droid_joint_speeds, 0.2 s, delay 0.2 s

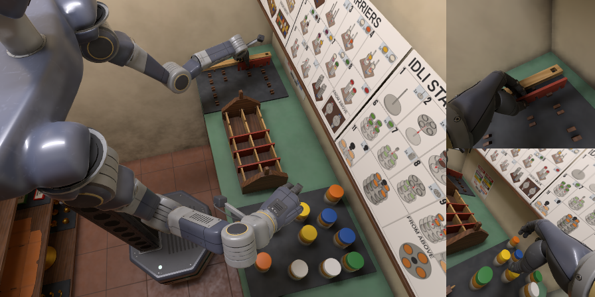R joints 5 16 32 108 45 -93 -55, 479 -264 243, 32 20 -93, 80 48 37, 71, tips 15 4 125, 23 90 126, 6 90 125, -10 40 66, -21 39 60. L joints 19 41 13 41 -41 -53 82, 597 517 52, 29 0 -96, 0 -100 0, 7, tips 15 -36 125, 24 -55 125, 6 -59 125, -10 -40 66, -21 -39 59. Torso joints 753. Base. Camera 308 -485 944, 6 52 -85, 97 -22 -6

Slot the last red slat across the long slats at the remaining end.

[0.00, 0.00, 0.00, 0.00, 0.00, 0.00, 0.00, 0.25, 0.000, 0.000, 0.000, 0.000, 0.000, 0.000, 0.000, 0.000, 0.000, 0.000, 0.000, 0.000, 0.000, 0.000, 0.000, 0.00, 0.00, 0.00, 0.00, 0.00, 0.00, 0.00, 1.00, 0.000, 0.023, -0.005, 0.002, -0.023, 0.001, 0.000, 0.016, 0.000, 0.000, 0.000, 0.000, 0.000, 0.000, 0.000, 0.000, 0.000, 0.000, 0.00]
